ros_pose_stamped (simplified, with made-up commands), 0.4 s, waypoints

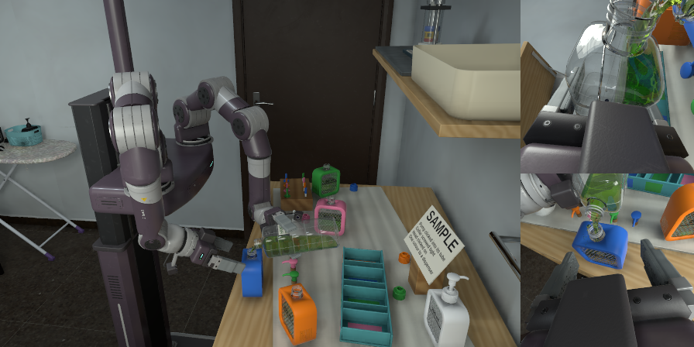R 286 -233 136, 72 44 -54, 52 -85 -1, 94. L 438 -185 164, 53 -84 6, 16 3 -99, 72. Base. Camera 518 -1069 742, -16 90 -40, 99 17 -3
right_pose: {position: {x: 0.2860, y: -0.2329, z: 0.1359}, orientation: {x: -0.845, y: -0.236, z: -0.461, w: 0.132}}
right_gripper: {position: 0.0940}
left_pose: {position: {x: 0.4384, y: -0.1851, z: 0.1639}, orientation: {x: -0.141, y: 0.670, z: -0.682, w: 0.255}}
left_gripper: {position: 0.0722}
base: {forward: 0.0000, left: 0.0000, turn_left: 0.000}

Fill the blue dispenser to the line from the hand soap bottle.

right_pose: {position: {x: 0.2859, y: -0.2330, z: 0.1360}, orientation: {x: -0.845, y: -0.236, z: -0.461, w: 0.132}}
left_pose: {position: {x: 0.4382, y: -0.1851, z: 0.1650}, orientation: {x: -0.137, y: 0.670, z: -0.682, w: 0.258}}
left_gripper: {position: 0.0633}
